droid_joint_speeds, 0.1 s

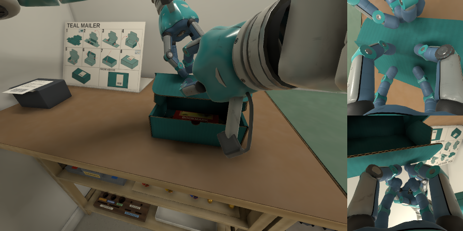R joints 59 25 -74 131 0 -88 43, 399 31 181, 79 45 -42, 4 64 76, 17, tips 0 -16 123, 15 0 123, 0 15 123, -16 0 123. L joints 73 31 -55 76 105 -89 17, 464 44 176, -32 -44 -84, -78 62 -3, 40, tips 0 27 123, 27 0 123, 0 -26 123, -27 0 123. Torso joints 496. Base. Head 13 34. Camera 163 19 257, 81 18 -56, 22 -98 0

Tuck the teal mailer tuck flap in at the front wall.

[-0.05, 0.01, -0.05, -0.07, -0.07, 0.09, 0.01, 0.93, 0.000, 0.000, 0.000, 0.000, 0.000, 0.000, 0.000, 0.000, 0.000, 0.000, 0.000, 0.000, -0.01, 0.01, 0.00, 0.04, 0.00, 0.01, 0.03, 0.69, 0.000, 0.000, 0.000, 0.000, 0.000, 0.000, 0.000, 0.000, 0.000, 0.000, 0.000, 0.000, 0.000, 0.000, 0.000, 0.00, 0.00, 0.00]
